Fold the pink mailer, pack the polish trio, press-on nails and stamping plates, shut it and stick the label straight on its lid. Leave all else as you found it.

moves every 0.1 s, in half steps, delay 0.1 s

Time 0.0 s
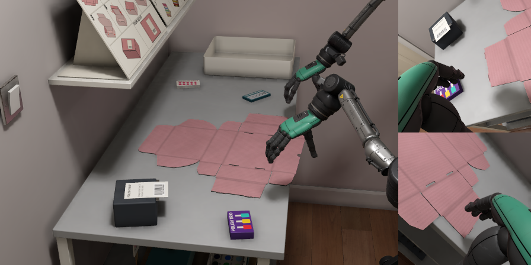C527 R583704710500600500400500498096t515488623i521606624m504606625r487607622l472604602e660592704 L553690589500600500600500503096t515512623i521394624m504394625r487393622l472396602e603664510

hold
R500506500 L500506500e500524506
R500522500e494520499 L500524500e502566517
R500542500500500498500e490536498 L500544500500500498500e502600523
R498552500e492546498 L498552500e502610527
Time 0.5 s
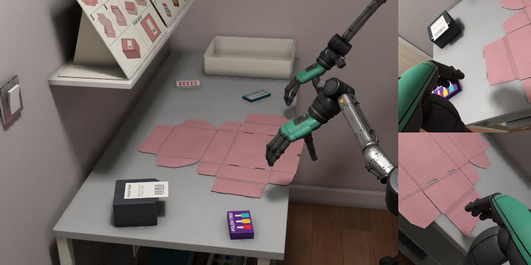C527 R583708710501600500400501498096t515488623i521606624m504606625r487607622l472604602e660594704 L554694589500600500600500503096t515512623i521394624m504394625r487393622l472396602e604671512

R498552500e496550499 L498552500e501608529
R500544500e499544496 L500544500e501600531
R502530500e498532485 L502530500e498590533
R502512500500500502500e498516475 L502510500500500502500e495572536
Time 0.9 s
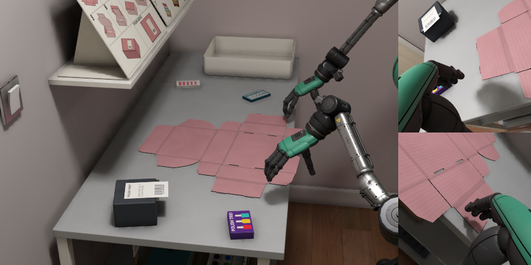C527 R583719710501600500400501498096t515488623i521606624m504606625r487607622l472604602e658604704 L553705588501600501600499503096t515512623i521394624m504394625r487393622l472396602e604694517

L502498500e498538526
Le501510511
R502498500
hold
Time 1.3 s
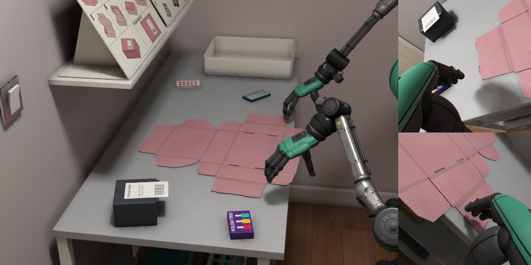C527 R583719710500600500400500498096t515488623i521606624m504606625r487607622l472604602e658606701 L553705589500600501600500503096t515512623i521394624m504394625r487393622l472396602e604704523

hold
B499497500
B497489500
B493478500
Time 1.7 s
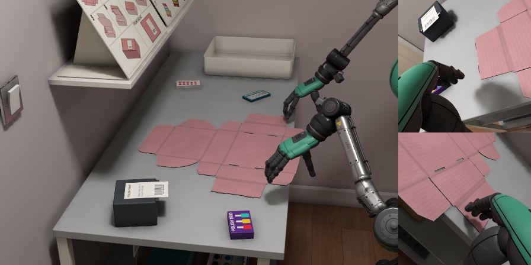C527 R583719711500600500400500498096t515488623i521606624m504606625r487607622l472604602e658606701 L553705589500600501600500503096t515512623i521394624m504394625r487393622l472396602e604704523

L502498507 B490469500
B488462499
B487458499
B487458500
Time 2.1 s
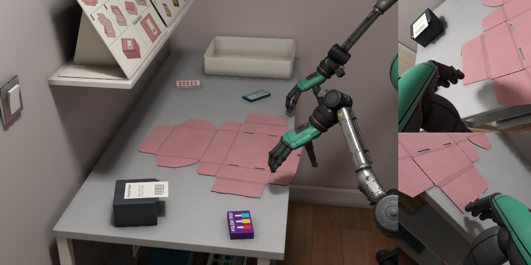C527 R587719726500600500400500498096t515488623i521606624m504606625r487607622l472604602e662606714 L558705604500600500600500503096t515512623i521394624m504394625r487393622l472396602e608704535

B488461500
B490467500
B492475500
B495485500
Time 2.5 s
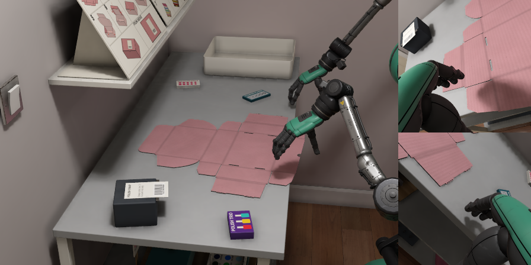C527 R592720742500600500400500498096t515488623i521606624m504606625r487607622l472604602e667606731 L562705620500600500600500503096t515512623i521394624m504394625r487393622l472396602e612704552

hold
hold
hold
hold
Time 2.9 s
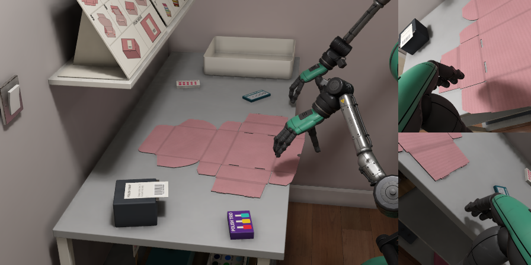C527 R593719744500600500400500498096t515488623i521606624m504606625r487607622l472604602e668606735 L563705622500600500600500503096t515512623i521394624m504394625r487393622l472396602e613704556

hold
hold
hold
hold
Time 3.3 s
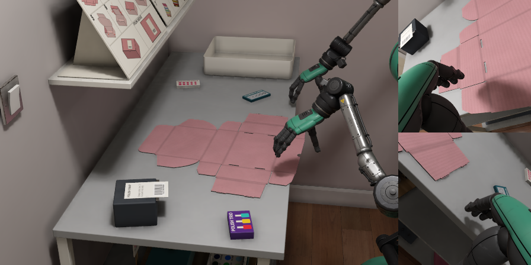C527 R593719744500600500400500498096t515488623i521606624m504606625r487607622l472604602e668606735 L563705623500600500600500503096t515512623i521394624m504394625r487393622l472396602e613704556

hold
R494500499502498500500
R483502496503496503500
R469504492507492504500
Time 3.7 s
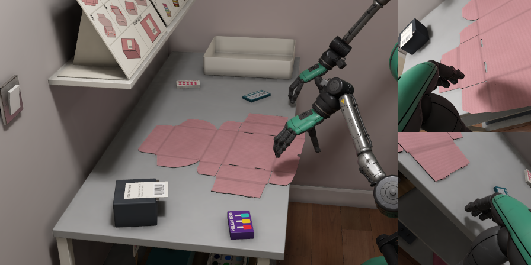C527 R592720744500600501400500497096t515488623i521606624m504606625r487607622l472604602e668606735 L563705622500600500600500503096t515512623i521394624m504394625r487393622l472396602e613704556

R455504489511488507500
R442504484513484507500
R431500479514484510500e483542537
R424496475516482512500e485554544
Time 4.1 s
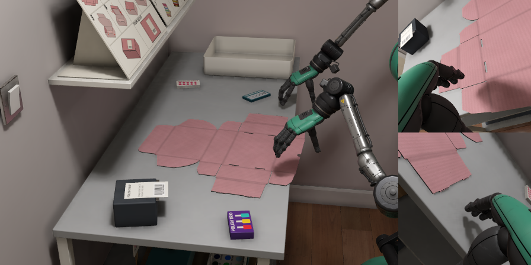C527 R581721741495600509401496487096t515488623i521606624m504606625r487607622l472604602e665611740 L563705622500600500600500503096t515512623i521394624m504394625r487393622l472396602e613704556

R418490474516482512500e487564546
R415484471517484513500e485574546
R415476469516486512500e485584546
R418466474514488512500e486592542
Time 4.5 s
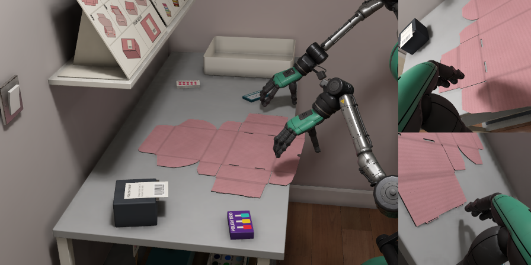C527 R562719736486597519404491474096t515488623i521606624m504606625r487607622l472604602e661624749 L563705622500600500600500503096t515512623i521394624m504394625r487393622l472396602e613704556

R429458480512490509500e485596535
R441458488509490506500e488604530
R455454499503492503500e492606523
R470460511499492498500e496606516
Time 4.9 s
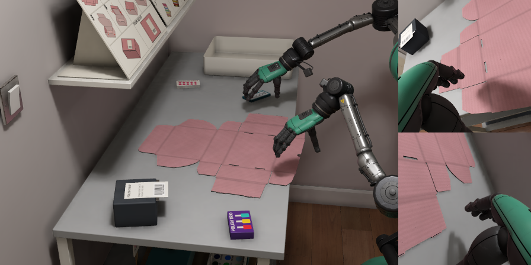C527 R547710732480595525407489466096t515488623i521606624m504606625r487607622l472604602e657644757 L563705622500600500600500503096t515512623i521394624m504394625r487393622l472396602e613704556

R487464519495490495500e496602507
R502472527491488494500e500604498
R518478537489486493500e506600491
R531492543485484492500e508598483
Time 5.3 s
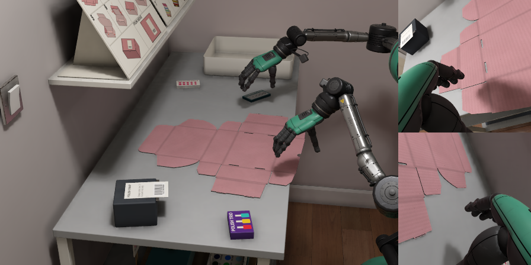C527 R546703737482597518409491459096t515488623i521606624m504606625r487607622l472604602e657667758 L563705622500600500600500503096t515512623i521394624m504394625r487393622l472396602e613704556

R539500543483482494500e510592478
R545510542482480498500e513582474
R550516539482480500500e513572474
R551516533482482500500e513562474
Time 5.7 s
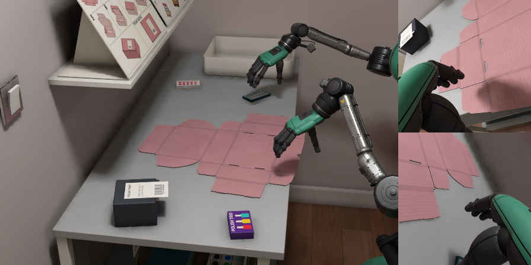C527 R555704745483598502415486449096t515488623i521606624m504606625r487607622l472604602e659687753 L563705622500600500600500503096t515512623i521394624m504394625r487393622l472396602e614704556

R549520529483484502500e511552474
R544520523487486503500e510542476
R537518517489488503500e509532480
R528514513491490504500e506522485
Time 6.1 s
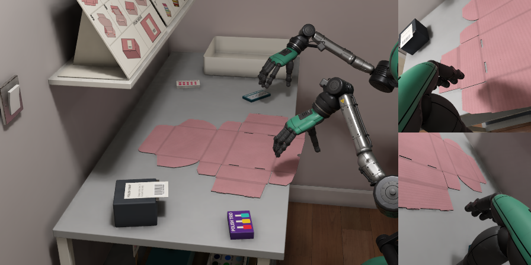C527 R565708750481597488422477441096t515488623i521606624m504606625r487607622l472604602e662699747 L563705622500600500600500503096t515512623i521394624m504394625r487393622l472396602e613704556

R518508509495494503500e504512491
R510504502498498500500e503506497
R502500500
hold
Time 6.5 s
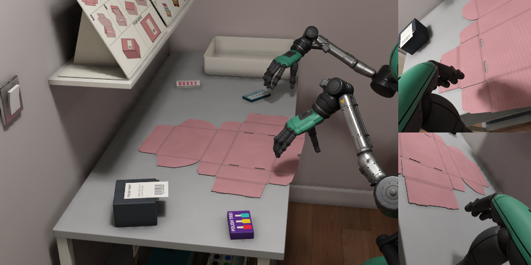C527 R568710751479596483425473439096t515488623i521606624m504606625r487607622l472604602e663703745 L563705622500600500600500503096t515512623i521394624m504394625r487393622l472396602e614704556

hold
hold
Rt505503501i500503499
Rt534524502i501513494m500508499r500503499
Rt557554489i503522488m500522495r499512496l498504497
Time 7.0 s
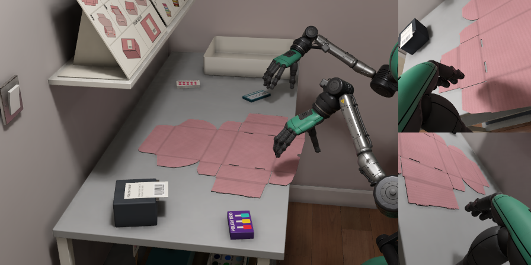C527 R568710751480597483425474439096t518490624i521607624m504607625r487607622l472604602e663703745 L563705622500600500600500503096t515512623i521394624m504394625r487393622l472396602e613704556

Rt553580469i505532477m500535486r497525488l494507495
Rt516589453i504526479m500532484r496528484l491513489
Rt486567461i503515486m501521486r497520486l490516486
Rm501510491r498510491l494511489
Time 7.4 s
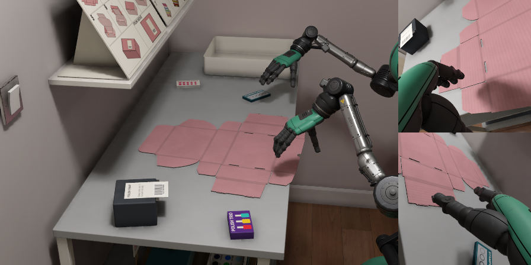C527 R568710751480597483425474439047t578580588i526640601m504644611r484634608l466612597e663703745 L563705622500600500600500503096t515512623i521394624m504394625r487393622l472396602e613704556

Rt484513494i501503496m500507493r499506493
Rt492504498i500502497m500505495r499506493l499503496
R501502494l499502498 L498500508504500501500t500495501i500505501m500506500r500506500l500504502
R502508482t499501499l498505494 L493502521510502502500t500489501i500511501m500511500r500511500l500508504
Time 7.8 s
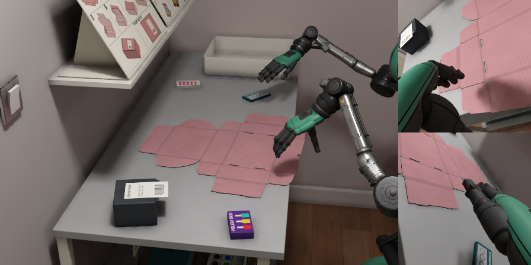C527 R568710751480597484425474439030t556603575i527643597m504653602r483643599l462618591e663703745 L563705623500600501600500503096t515512623i521394624m504394625r487393622l472396602e613704556

R504514468l499504495 L484506539517504504500t500493502i500504501m500504500r500506500l500504502
R505522456 L478508556526506504500t500481503i500509502m500506501r500506500l500505502
R507526448 L473510567532506506500t500497500i500503500m500503500l500498499
R508526444 L472510571533506506500t500492501i500505501l500502501
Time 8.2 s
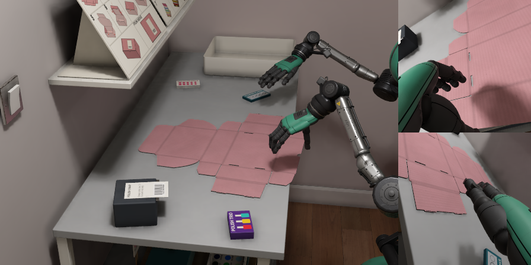C527 R569714744480597484425474439030t556604574i527643597m504654602r483645597l461620588e665706743 L559706633498599515600502500079t515497626i521405627m504403626r488403622l472403606e614706559

R506526442 L472512573535508509500t501481500i500510501m500506500e509514515
R506526444 L472512573535508509500t500504499i500499499m500501500e501504504
R506526444 L472512573533506506500t500498500i500501500m500503500e499498504
R506526444 L472512573535506507500t499515497i500492498m500498499e499498506
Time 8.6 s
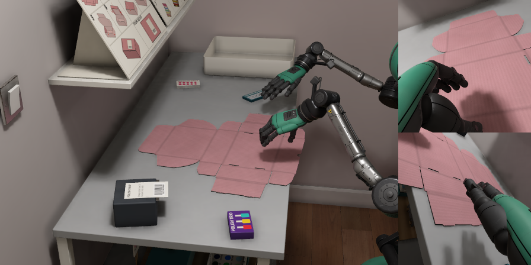C527 R570720731480597484425474439030t556604574i527644597m504654602r483645597l461620589e669711738 L552709650495592539600508496066t516490626i521410627m504407626r488405622l472404606e616709563

R508526444 L472510573535506509500t500503499i500499499m500500499e502506515
R508528444 L472514571533506508500t500489500i500507500m500504500
R504522450 L476512564529506507500t500504499i500499499m500499500l501501501
R503516464 L480510549523504506500
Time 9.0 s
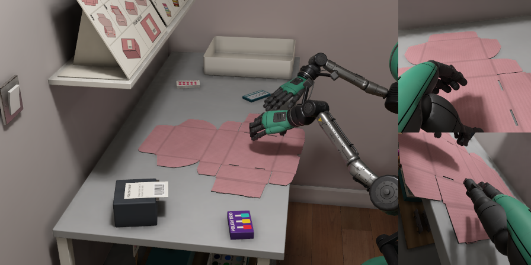C527 R571725719480597484425474439030t556604574i527644597m504654602r483645597l461620589e673715734 L546711666493580560599514493066t515491626i521411626m504409625r488405622l472404606e616710567

R503510478 L488504530516502504500i500495499l500501500
R502504490 L497502514i500498500
L500500502
hold
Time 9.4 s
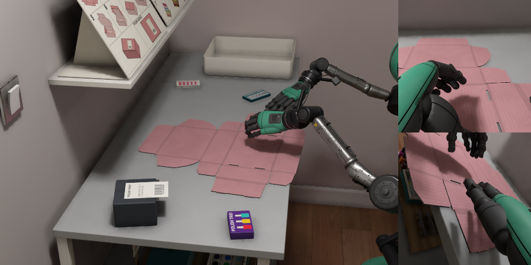C527 R572727715480597484425474439030t556604574i527644597m504654602r483645597l461620589e675717732 L544712672492574567598516493080t515501624i521405625m504406625r488405622l473408608e617712571

hold
R500512498 L498512500500500498500
R499524496 L498526500
R499532496 L498536500500500498500
R500534498 L499536498
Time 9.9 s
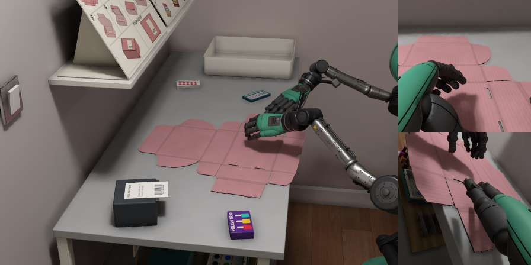C527 R572730714480597483425474439030t556604574i527644597m504654602r483645597l461620589e675717731 L544715672493574567599516493080t515501624i521405625m504406625r488405622l473408608e618712571

R500532498 L500534498
R500526500 L500528500
R500520500 L500520500
R500514500 L502520500
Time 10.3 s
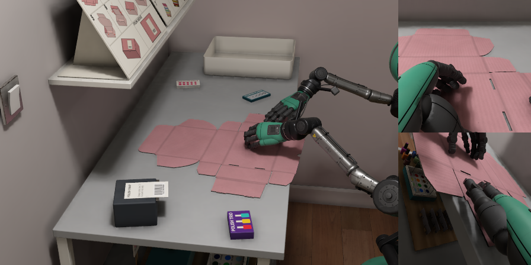C527 R572737714480597483425474439030t556604574i527644597m504654602r483645597l461620589e677719729 L543721672493573568599515493081t516501624i521405625m504406625r488405622l473408608e620714571

L500520500499500498500
L500518502t497500500r498501500
R498504501 Lt496501500l500497499
Lt495501500r497502501
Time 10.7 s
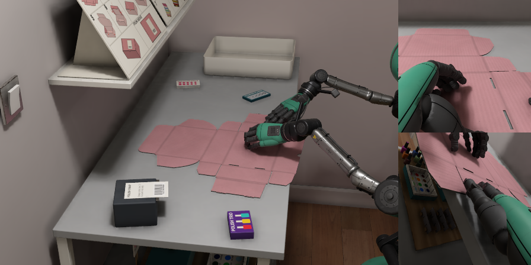C527 R572738714479596483425473439030t556604574i527644596m504655600r483645597l461620589e677719728 L544722671493573568599516493080t518500624i521405625m504406625r490404621l473408608e620715571

Rm500498502 Lt494501500l499496499
R498506501 Lr496502501
R498508501i500499501m500497503 Lt493501500
R498510500r500499502 Lt493501500r496503501
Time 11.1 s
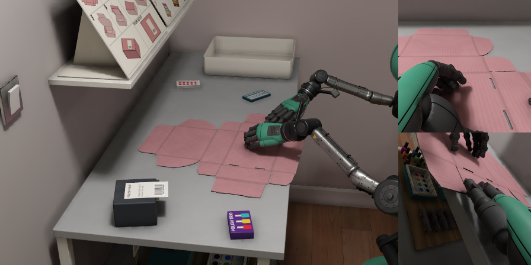C527 R572739714479596483425473439031t556604574i527644596m504655600r483645597l461620589e677719728 L544722671493573568599516493080t518500624i521405625m504406625r489404621l473406607e620715571

R500512500m500496504r500499502 Lt493502500r496503501
R500512502 Lt492502499
Ri500498503 Lt492502499
Rm500496505r500499501
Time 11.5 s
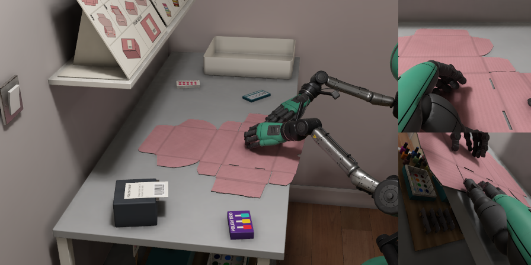C527 R572739714478596483425472440031t556604574i527645595m504656599r482646596l461620588e678719728 L544721671493573568598516493079t517500625i521405625m504406625r488404622l473406607e620715571

Lt492502499r496504500
Rm500495506r500498502 L500520500t492503499
R508508502503498497500i501497503r500497503 L510520500499498498500t491503499
R518508502503496497500m500495507 L523518498499496498500e515512491
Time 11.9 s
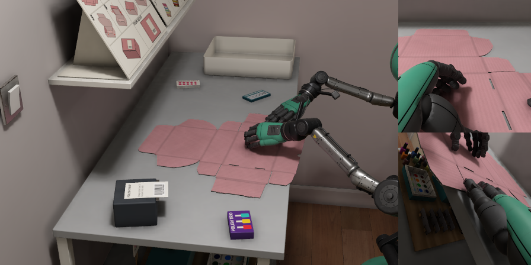C527 R572739714477596482426471440031t556604574i527645595m504656599r482646596l461620588e678719728 L544721672493573568598516493079t516499625i521405625m504406625r487404621l473406607e620715571

R531508501503494495500i501497504m501494507 L542518496499492498500e525520490
R541508502503492495500i501496505m501493509r500497503 L556518497499490498500t491508498r498506501
R545508503503490495500m501494507 L563518497499490498500r498507501
R542510504503490495500m502494507r500497504 L559518496499492498500t493510497r499507501
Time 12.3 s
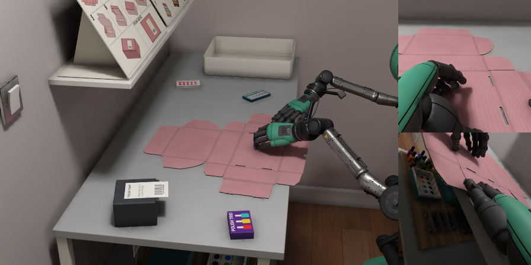C527 R578739714477596482428471437031t556604574i527645596m503656600r482645597l461620588e683719727 L552721670489573568599516498076t514496625i521405625m504406625r486403621l473405607e624718569

R534510502503490495500i501496504m502493508r501497504 L548518497499494498500r499508501
R526510502m502494507 L535516498497496495500t493512497
R516512502504496493500m502493508r501498502 L520516501497498495500r499508501
Rm502494506 L510516502t492513497
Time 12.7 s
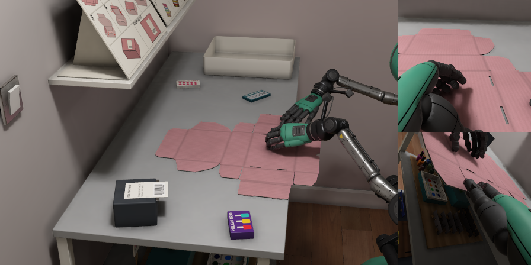C527 R585739715478595480432470433030t556604574i527643597m504654601r482644598l461621588e688718725 L561721669486573567599516503076t515497624i521405625m504406625r487404621l473405607e631722568

Ri500497503m503492507r500499502 Lr499508502
Rm503494506 Lt493513497
Rm503492507r500499501 L508516502t493514497
R506510501i499497503m503494505r501496504 L512516503r499508501
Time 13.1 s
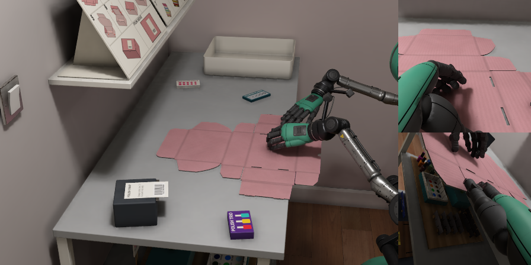C527 R585739715478595480432470433030t556604574i527643597m504654602r482645598l461621588e688718725 L561721669485573567599517503077t515498624i521405625m504406625r487405622l473405607e631723568

R512510501504496493500i499497504m503493506r500499501 L520516503499500496500
R520512501m503496503r500500499 L529518501499498496500
R524512502506494493500m503497501r500501498 L533518500500498494500
R522512501i499498502m503498500 L531516501t492512496e514508493
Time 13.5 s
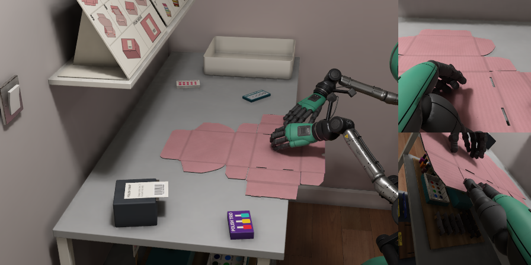C527 R588739715478595479433470433029t556604574i527642598m504653603r483643600l461621588e690718724 L564721669484573566598517505078t516499624i521405625m504406625r487406622l473405607e633724568

R516510502i499498502m503498500r500501498 L524516502499500496500r499506500e510504492
R508510502504498493500i500498502m501497501r500500498 L516516502
R504508501504498493500m501500498r500500498 L510516502t493509497
R502508500m500501498r500500498 Lt493509497
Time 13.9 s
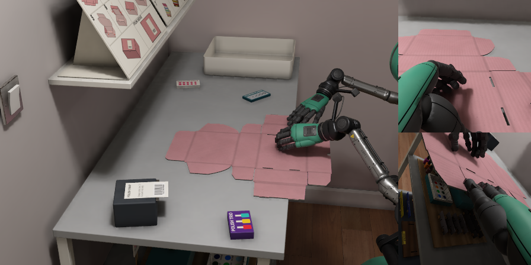C527 R590739715479596479434470431030t556604574i526644596m506654599r482645598l461621588e692717724 L568722669483573566598517507078t515499623i521405625m504406625r488407622l473405607e635725568

Rm500498504r501499498 Lt493510497
R500508500m499497505r501500497 Lt493511497r498505501
Ri500496504m499498504r501498499 L501516502
R498506500m498497503r500500497 L500516502
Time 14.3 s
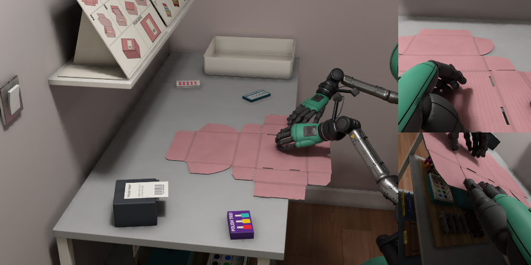C527 R591739715480596479434471431031t556604574i526644596m506655599r483645595l461621588e692717724 L568722669483573566598517507079t515499622i521405625m504406625r488406621l473405607e635725568

R494506499r500500501 L497516503499504496500
R494508499503502495500i501496505m498497504r500500502 L493518502500506494500r498504501
R494508500i501496505m498497505r500499504 L493518502r498502501
R494508500505502497500r500498504 L494518500
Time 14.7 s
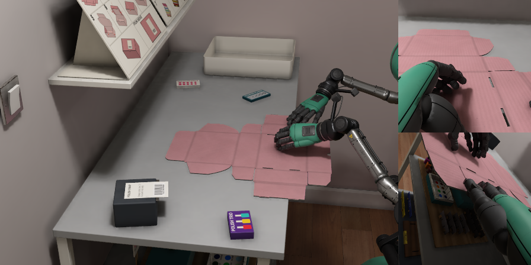C527 R590739714480596479433471431031t556604574i527644596m505655599r483645595l461621588e692717724 L567721669484573567599517505082t515503622i521405625m504406625r488409621l473405607e635724567

Rr500499502 L495518503499502496500r497500501
Rm499495506 Lr497499501
Rm499495506l499500500 Lr497497501
Ri499496505m499495506 Lr497496501
R496506501m499494507r499500501l500500499 Lr497495501
R496498499 L498520501
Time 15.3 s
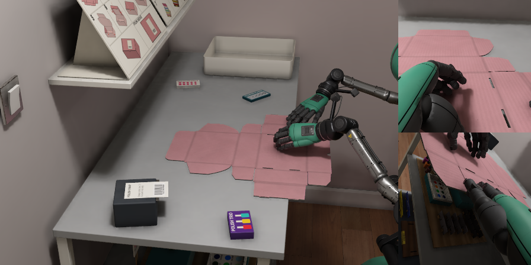C527 R590739714479596480433471432030t556604574i527644597m505655601r483645597l460621588e692717724 L566721669485573567599517505084t514504621i521405625m504406625r488409622l473405607e634724568

R496484501i499495505 Lr496495500
R487466509i499495505l499503496 Lr496494500
R472446520500500498500i500500499m499496504
R457434533496500501500i500504495m500503497 L498520500500502502500r496494500
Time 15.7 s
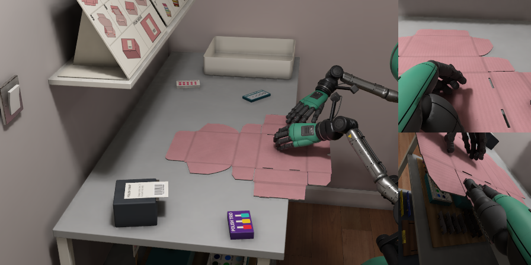C527 R589735715480596481433472431025t556604574i526639602m504649607r482645598l461619590e690716726 L566721669485573567599516504084t514504621i521405625m504406625r488408622l473405607e634724567

R444428542495500505500i500505495m501504495r501500499 L500520500500500508500r496495499
R434434541497500505500i500503497m501504495 L504518499502500517500t495506498
R427444538496498507500i500501499 L504518499502500523500t495506499
R413462528498496508500r500499500 L506518500504500526500
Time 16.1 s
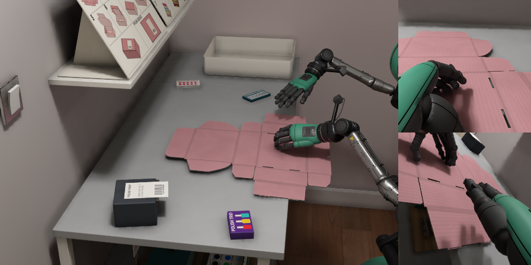C527 R578720723478595478434469432029t556604574i527643597m504652603r483643600l460620588e677713736 L567721669480571568597524504084t514505621i521405625m504406625r487403621l473405607e636725566

R401480519501494511500m500501499r500499500 L506516500503500528500r497499500
R396490513503494511500r499503496 L504516499503500528500r497500500
R394494511503492513500 L504516499505498528500r498501501e537514493
R392496510503492513500 L504516499505498528500e540514497
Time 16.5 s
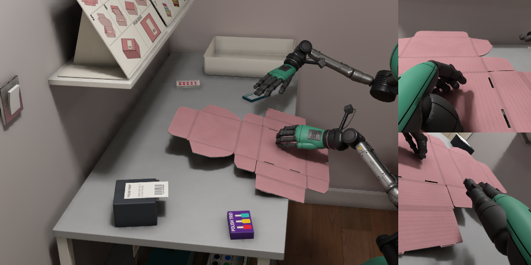C527 R557714728473593477439465429029t556604574i527643597m504653602r483640604l460621588e659706743 L568721669466563570590543505085t514505622i521405625m504406625r486403621l473405607e643728563

R392502510503494511500 L504516499503500528500r498501501
R403522507501496511500 L502516500503500528500r499502500
R419542503 L502516500506498526500
R440548500501498504500l500502497 L502514500505498522500r499502500
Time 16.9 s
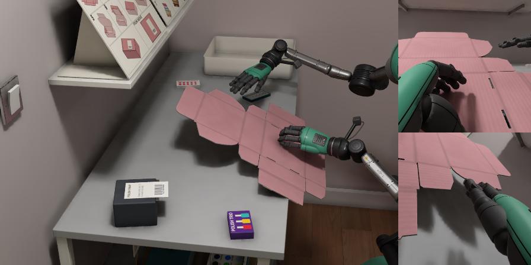C527 R535715730467592477445462426029t556604574i527643597m504654602r482642602l460621588e639700741 L569721668454552572579561507085t515506622i521405625m504406625r486403622l473405607e652731563

R461544499 L500514502502500515500r499502500
R482530498 L498512501500500508500r499503501
hold
Lr500504501
